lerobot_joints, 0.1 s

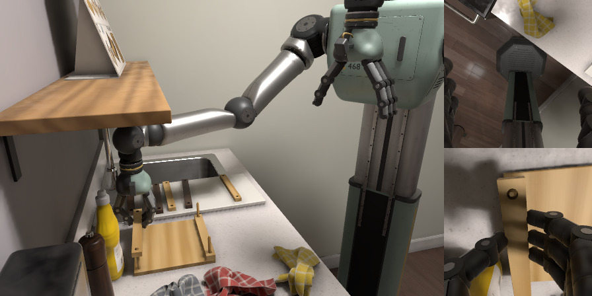R joints 45 11 12 46 -27 -93 -138, 683 -375 985, 0 0 -100, -85 52 0, 18, tips 0 -19 144, 23 16 146, 0 16 146, -23 16 146. L joints 133 23 -104 120 -73 36 -82, 406 63 1327, 0 0 -100, 0 -100 0, 126, tips 0 76 145, 23 -74 147, 0 -74 147, -23 -74 147. Torso joints 939. Base. Camera 1057 343 1465, -66 -67 -33, -71 70 -1
{"right_j1.pos": 45.3, "right_j2.pos": 11.1, "right_j3.pos": 12.3, "right_j4.pos": 46.1, "right_j5.pos": -27.0, "right_j6.pos": -92.7, "right_j7.pos": -137.9, "right_grip.pos": 14, "right_thumb_x.pos": 0.0, "right_thumb_y.pos": -19.2, "right_thumb_z.pos": 144.3, "right_index_x.pos": 23.0, "right_index_y.pos": 16.3, "right_index_z.pos": 146.3, "right_middle_x.pos": 0.0, "right_middle_y.pos": 16.4, "right_middle_z.pos": 146.3, "right_ring_x.pos": -23.0, "right_ring_y.pos": 16.4, "right_ring_z.pos": 146.3, "left_j1.pos": 132.9, "left_j2.pos": 23.2, "left_j3.pos": -103.8, "left_j4.pos": 120.3, "left_j5.pos": -72.9, "left_j6.pos": 35.6, "left_j7.pos": -82.3, "left_grip.pos": 100, "left_thumb_x.pos": 0.0, "left_thumb_y.pos": 75.8, "left_thumb_z.pos": 144.9, "left_index_x.pos": 23.0, "left_index_y.pos": -74.1, "left_index_z.pos": 146.5, "left_middle_x.pos": 0.0, "left_middle_y.pos": -74.1, "left_middle_z.pos": 146.5, "left_ring_x.pos": -23.0, "left_ring_y.pos": -74.1, "left_ring_z.pos": 146.5, "t1.pos": 938.8, "forward.pos": 0.0, "left.pos": 0.0, "turn_left.pos": 0.0}

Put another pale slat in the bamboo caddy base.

{"right_j1.pos": 45.1, "right_j2.pos": 11.2, "right_j3.pos": 12.2, "right_j4.pos": 45.9, "right_j5.pos": -27.0, "right_j6.pos": -92.3, "right_j7.pos": -137.9, "right_grip.pos": 2, "right_thumb_x.pos": 0.0, "right_thumb_y.pos": 6.9, "right_thumb_z.pos": 131.4, "right_index_x.pos": 23.0, "right_index_y.pos": 2.1, "right_index_z.pos": 141.0, "right_middle_x.pos": 0.0, "right_middle_y.pos": 2.2, "right_middle_z.pos": 141.0, "right_ring_x.pos": -23.0, "right_ring_y.pos": 2.3, "right_ring_z.pos": 141.0, "left_j1.pos": 132.9, "left_j2.pos": 23.3, "left_j3.pos": -103.8, "left_j4.pos": 120.3, "left_j5.pos": -72.9, "left_j6.pos": 35.6, "left_j7.pos": -82.3, "left_grip.pos": 100, "left_thumb_x.pos": 0.0, "left_thumb_y.pos": 75.8, "left_thumb_z.pos": 144.9, "left_index_x.pos": 23.0, "left_index_y.pos": -74.1, "left_index_z.pos": 146.5, "left_middle_x.pos": 0.0, "left_middle_y.pos": -74.1, "left_middle_z.pos": 146.5, "left_ring_x.pos": -23.0, "left_ring_y.pos": -74.1, "left_ring_z.pos": 146.5, "t1.pos": 938.8, "forward.pos": -0.1, "left.pos": 0.2, "turn_left.pos": 0.0}
